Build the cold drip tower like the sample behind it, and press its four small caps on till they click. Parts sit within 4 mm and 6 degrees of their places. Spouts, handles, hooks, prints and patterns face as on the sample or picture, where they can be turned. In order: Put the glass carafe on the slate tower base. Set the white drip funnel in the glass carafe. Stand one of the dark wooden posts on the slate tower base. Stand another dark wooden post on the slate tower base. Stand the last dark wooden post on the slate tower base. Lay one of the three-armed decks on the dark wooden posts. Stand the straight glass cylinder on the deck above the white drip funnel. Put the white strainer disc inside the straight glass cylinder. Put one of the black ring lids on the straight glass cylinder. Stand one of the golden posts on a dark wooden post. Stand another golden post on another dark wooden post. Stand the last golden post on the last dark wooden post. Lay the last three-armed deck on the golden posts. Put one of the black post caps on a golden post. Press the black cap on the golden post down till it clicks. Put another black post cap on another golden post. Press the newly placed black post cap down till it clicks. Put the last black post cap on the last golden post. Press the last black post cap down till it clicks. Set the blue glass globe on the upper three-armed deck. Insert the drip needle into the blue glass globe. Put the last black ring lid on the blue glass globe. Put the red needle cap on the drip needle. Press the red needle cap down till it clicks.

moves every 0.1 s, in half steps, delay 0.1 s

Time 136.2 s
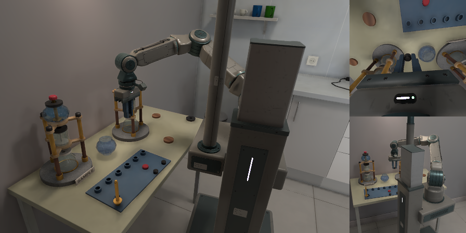C526 R453615482499600500451500413019e530544524

R440440573
R442444577
R444448581500498502500
R449454587
R455464592e473522487
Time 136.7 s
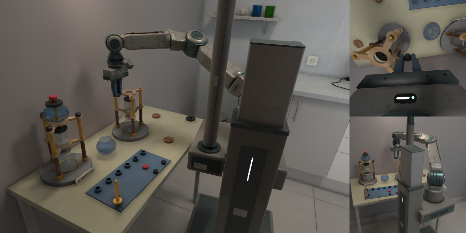C526 R438600504499600500451500413019e525546520

R465480586
R476496573
R490508548
R495514522
R500510508
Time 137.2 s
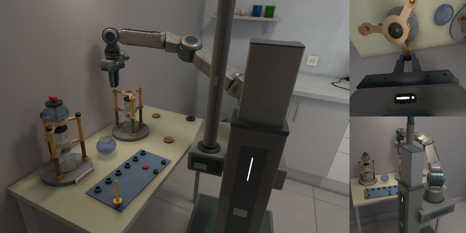C526 R433599520499600501451500413019e521551519

hold
hold
R500500498
hold
hold
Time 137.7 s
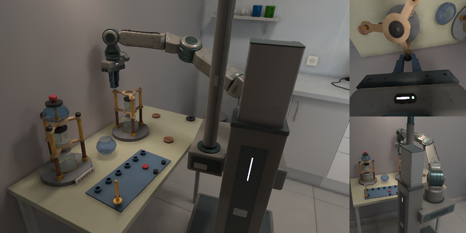C526 R433600520499600501451500413019e521551519

hold
R500502500
R500506500
R500508498
R502510500
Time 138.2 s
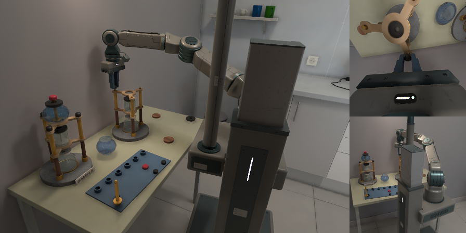C526 R433601520499600501451500413019e521551519

R502510500
R500510500
R500516500
R500522500
hold
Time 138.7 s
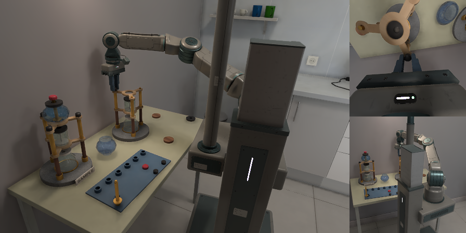C526 R433603520498600501451500413019e521552520

R500516500
hold
hold
hold
R500506502
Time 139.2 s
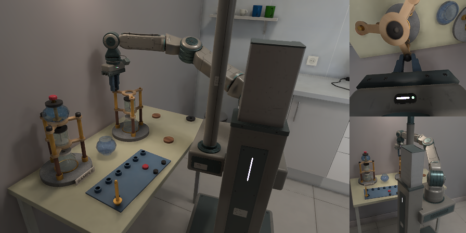C526 R433604520498600501451500413019e521552520

R500500502
R500498500
R502498500500500500515
hold
hold
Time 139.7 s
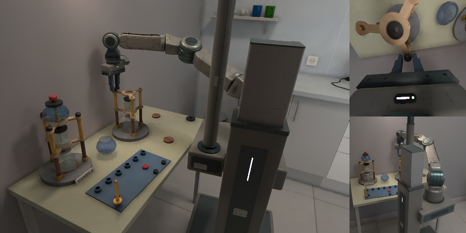C526 R433604520499600501451500413034e521552520

hold
R500496500
R500486500
R500476500e498498496
R500476500
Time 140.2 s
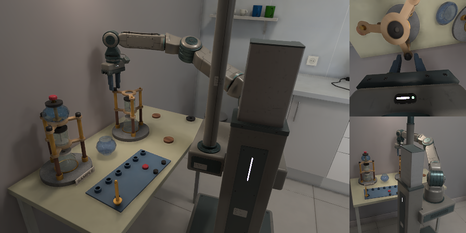C526 R433601520499600501451500413034e521551519

R500482500
R502488498
R502494498
hold
R500500500500500500466
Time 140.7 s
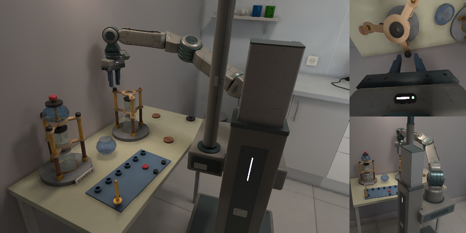C526 R433598520499600501451500413034e521550519

hold
hold
hold
hold
R500508500
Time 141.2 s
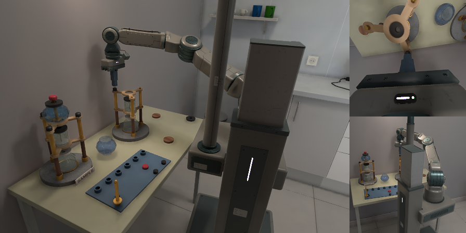C526 R433598520499600501451500413000e521550519

R500516500
R502520500
R502522500
R502530500
R500540500
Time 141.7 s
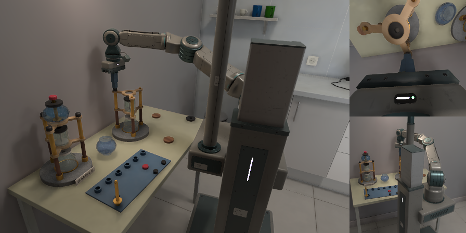C526 R433600520498600501451500413000e522551520

R500542502
R500542502
hold
R500536502
R498516502
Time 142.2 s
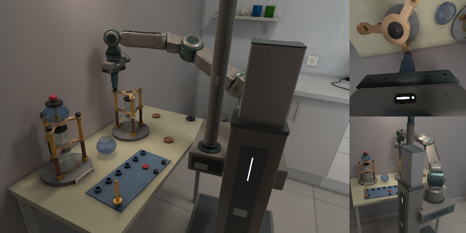C526 R433601520497600501451500413000e522551520

R498496502
R498486502
R500480500
Re500500500
hold
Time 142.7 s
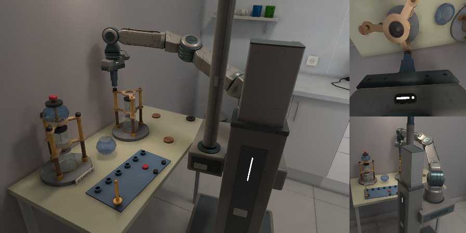C526 R433598520499600501451500413000e521550519

R502500502
hold
hold
hold
R500488492
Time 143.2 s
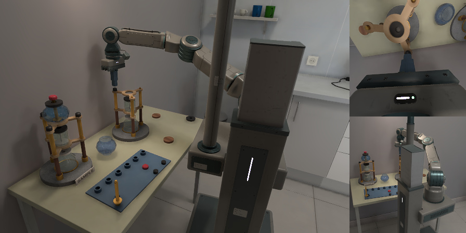C526 R433598520499600501451500413000e521550519

R503480480
R513482451
R524494425500502500536
R537510410500504500500e525478511
R545524406500504500500e525480513
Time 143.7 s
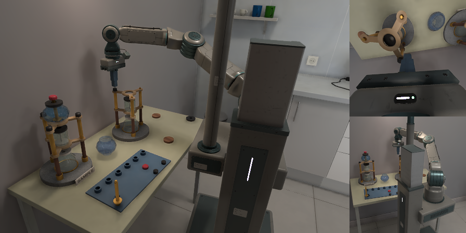C526 R437596505499600501450500413000e525545519

R551536411500506500500e523484513
R553540413500506500500e519486511
R556546417498506498500
R558550423498506498500
R562554425e512492505
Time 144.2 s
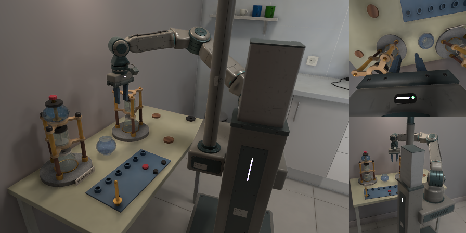C526 R452607482499600501446500416036e530540521

R564554429500504500500e508496504
R566558433500506500500e506496502
R567560437498506500500e502496498
R569562442498506500500e500498498
R571562446498506500500e496500496
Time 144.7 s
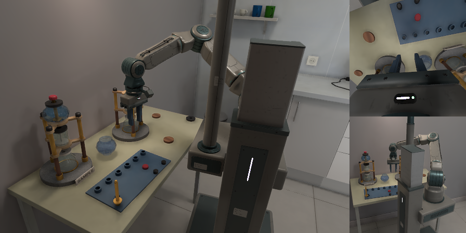C526 R469623464499600501442500419036e531539521

R573564450500506498500e492502496
R574566456500504498500e488504491
R576568460500504500500e486504491
R576566468500506500500e484506491
R565562479
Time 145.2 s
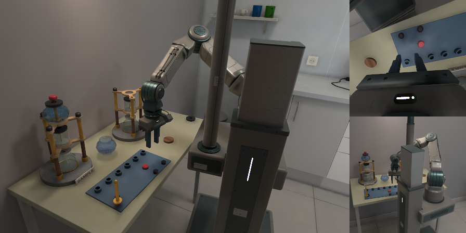C526 R489641452499600501438500422036e528540519

R553554489498502500500
R532538494498502500500
R516522497
R504510500
hold
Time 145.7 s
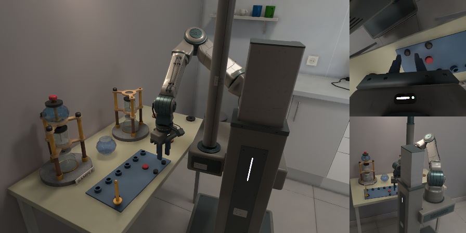C526 R497650451499600500437499423036e526542518

R500500500
hold
hold
hold
R500508500
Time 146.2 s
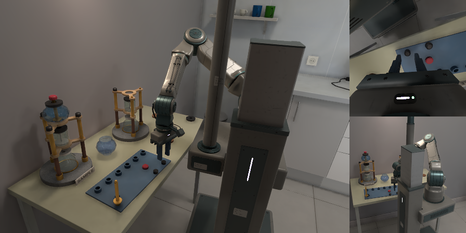C526 R497651451499600500437499423036e525542518

R502518500
R502528500
R500532500e484526501
R500526500
R500516500
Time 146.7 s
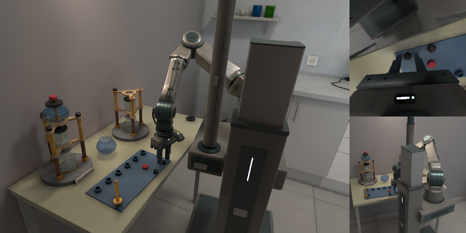C526 R497657451500600500437500423036e522547518

hold
R500502500
hold
R500500500500500500464
hold
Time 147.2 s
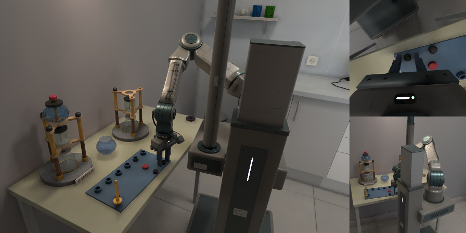C526 R497658451499600500437499423022e522547518

hold
hold
hold
hold
R500486504
